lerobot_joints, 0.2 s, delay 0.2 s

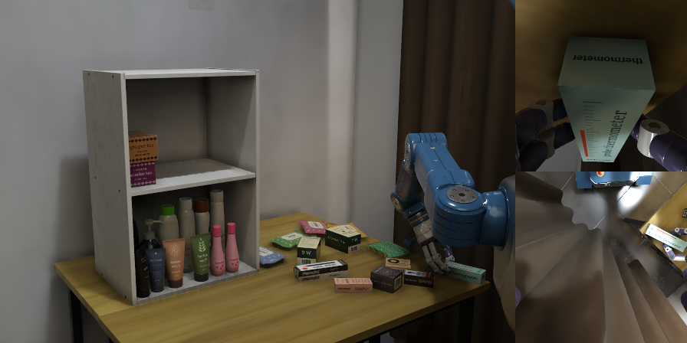R joints 156 -12 44 12 -110 -81, 535 -107 496, 0 0 -100, 0 100 0, 126, tips 0 -75 146, 12 74 147, -12 74 147. L joints 110 7 61 29 -74 130, 588 157 23, -30 -54 -79, 87 -49 0, 37, tips 0 27 146, 12 -26 147, -12 -26 147. Torso joints 612. Camera -1039 422 649, 96 18 -21, 19 -98 0
{"right_j1.pos": 156.1, "right_j2.pos": -11.9, "right_j3.pos": 44.5, "right_j4.pos": 11.6, "right_j5.pos": -109.8, "right_j6.pos": -80.7, "right_grip.pos": 100, "right_thumb_x.pos": 0.0, "right_thumb_y.pos": -74.9, "right_thumb_z.pos": 145.6, "right_index_x.pos": 11.5, "right_index_y.pos": 73.6, "right_index_z.pos": 146.7, "right_middle_x.pos": -11.5, "right_middle_y.pos": 73.6, "right_middle_z.pos": 146.7, "left_j1.pos": 110.0, "left_j2.pos": 6.6, "left_j3.pos": 60.8, "left_j4.pos": 29.5, "left_j5.pos": -74.1, "left_j6.pos": 130.0, "left_grip.pos": 29, "left_thumb_x.pos": 0.0, "left_thumb_y.pos": 27.5, "left_thumb_z.pos": 145.9, "left_index_x.pos": 11.5, "left_index_y.pos": -26.2, "left_index_z.pos": 146.6, "left_middle_x.pos": -11.5, "left_middle_y.pos": -26.2, "left_middle_z.pos": 146.6, "t1.pos": 612.0}

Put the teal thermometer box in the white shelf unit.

{"right_j1.pos": 156.1, "right_j2.pos": -11.9, "right_j3.pos": 44.5, "right_j4.pos": 11.6, "right_j5.pos": -109.8, "right_j6.pos": -80.7, "right_grip.pos": 100, "right_thumb_x.pos": 0.0, "right_thumb_y.pos": -74.9, "right_thumb_z.pos": 145.6, "right_index_x.pos": 11.5, "right_index_y.pos": 73.6, "right_index_z.pos": 146.8, "right_middle_x.pos": -11.5, "right_middle_y.pos": 73.6, "right_middle_z.pos": 146.8, "left_j1.pos": 110.0, "left_j2.pos": 6.6, "left_j3.pos": 60.8, "left_j4.pos": 29.5, "left_j5.pos": -74.1, "left_j6.pos": 130.0, "left_grip.pos": 16, "left_thumb_x.pos": 0.0, "left_thumb_y.pos": 17.2, "left_thumb_z.pos": 142.8, "left_index_x.pos": 11.5, "left_index_y.pos": -20.4, "left_index_z.pos": 144.6, "left_middle_x.pos": -11.5, "left_middle_y.pos": -20.4, "left_middle_z.pos": 144.5, "t1.pos": 611.9}
